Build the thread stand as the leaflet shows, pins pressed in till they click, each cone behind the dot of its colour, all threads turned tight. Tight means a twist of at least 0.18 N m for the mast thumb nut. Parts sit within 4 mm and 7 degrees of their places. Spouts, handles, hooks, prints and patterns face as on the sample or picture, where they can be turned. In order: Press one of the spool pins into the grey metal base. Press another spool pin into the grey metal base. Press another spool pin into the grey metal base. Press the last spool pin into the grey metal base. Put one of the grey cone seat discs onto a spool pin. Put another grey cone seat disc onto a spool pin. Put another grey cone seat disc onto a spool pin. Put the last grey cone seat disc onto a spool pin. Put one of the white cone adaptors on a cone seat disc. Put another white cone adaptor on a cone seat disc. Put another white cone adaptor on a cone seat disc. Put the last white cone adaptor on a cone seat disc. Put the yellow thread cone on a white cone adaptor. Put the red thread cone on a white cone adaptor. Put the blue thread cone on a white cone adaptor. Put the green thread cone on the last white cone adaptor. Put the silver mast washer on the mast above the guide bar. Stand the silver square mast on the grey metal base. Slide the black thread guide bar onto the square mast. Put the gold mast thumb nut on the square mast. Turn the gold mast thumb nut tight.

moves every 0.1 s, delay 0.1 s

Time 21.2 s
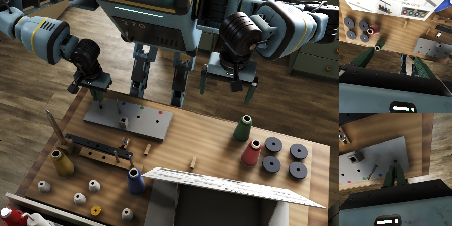C555 R445727418500600500405500531007e376652447 L543671377500600500405500531110e608640414

R500508500
R500509500
R500510500
R500511500
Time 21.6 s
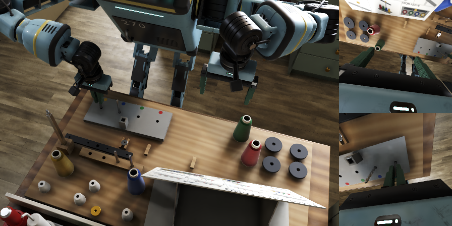C555 R445729418500600500405500531007e376653447 L543671377500600500405500531110e608640414

hold
hold
hold
R500500499
hold
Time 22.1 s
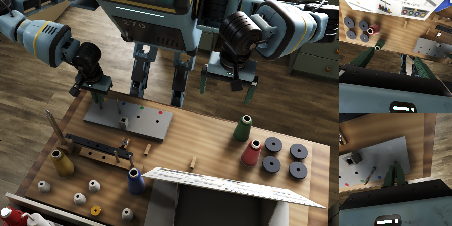C555 R445729418500600500405500531007e376653447 L543671377500600500405500531110e608640414

hold
hold
R500501499499500500514
hold
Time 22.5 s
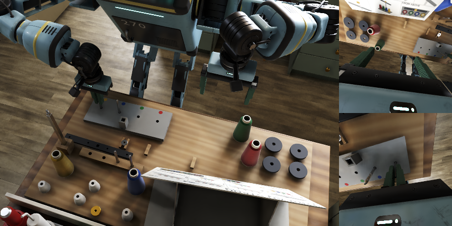C555 R445729418500600500405500531017e376654447 L543671377500600500405500531110e608640414

R500500500
hold
R500498501
R500494501
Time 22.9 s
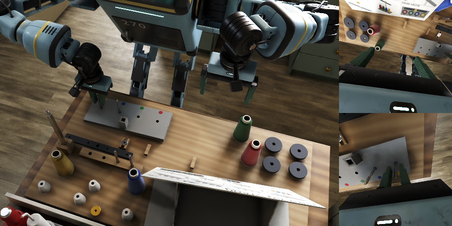C555 R445729418500600500405500531021e376653447 L543671377500600500405500531110e608640414

R500485500
R501470498
R504461491
R510467475e514483493
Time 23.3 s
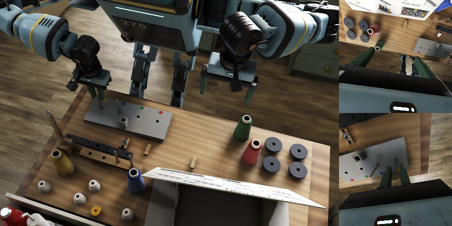C555 R446717416500600499405500531021e376648448 L543671377500600500405500531110e608640414

R515479461501500500507e524490484
R518490454e528498480
R518497452e532504478
R518501451e535507478
